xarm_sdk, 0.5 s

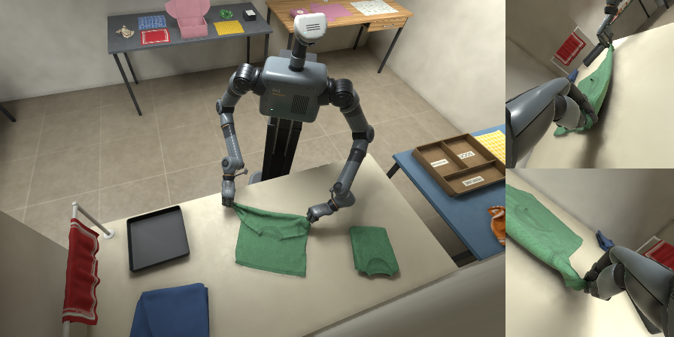R 469 -210 46, 31 3 -95, 94 14 31, 0, tips 13 40 123, 24 49 125, 6 51 126, -13 47 121. L 469 211 53, 26 -24 -94, -41 85 -33, 0, tips 6 -54 116, 23 -35 115, 6 -46 64, -14 -43 56. Base. Camera 1076 -12 1252, -58 -9 -81, -20 98 4
right.set_servo_cartesian([469.3, -210.1, 45.9, 162.1, 0.7, 98.2])
right.set_gripper_position(0)
right.move_thumb(13.2, 39.5, 123.4)
right.move_index(23.7, 49.4, 124.6)
right.move_middle(5.6, 50.7, 126.3)
right.move_ring(-12.6, 47.5, 121.0)
left.set_servo_cartesian([469.1, 211.3, 52.7, -160.8, 7.0, -151.9])
left.set_gripper_position(0)
left.move_thumb(5.6, -53.6, 115.5)
left.move_index(22.6, -34.9, 115.0)
left.move_middle(5.6, -46.2, 64.4)
left.move_ring(-13.5, -42.7, 56.2)
base.move(0.0, 0.0, 0.0)

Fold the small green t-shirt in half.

right.set_servo_cartesian([448.4, -210.5, 33.8, 165.0, 0.1, 98.2])
right.move_thumb(23.4, 80.3, 100.2)
right.move_index(21.8, 24.4, 111.2)
right.move_middle(5.6, 35.5, 116.8)
right.move_ring(-12.8, 47.3, 120.9)
left.set_servo_cartesian([448.4, 210.7, 42.6, -162.2, 4.3, -152.3])
left.move_thumb(20.2, -72.7, 105.3)
left.move_index(21.9, -22.8, 105.4)
left.move_middle(5.6, -45.1, 64.4)
left.move_ring(-13.5, -42.7, 56.5)
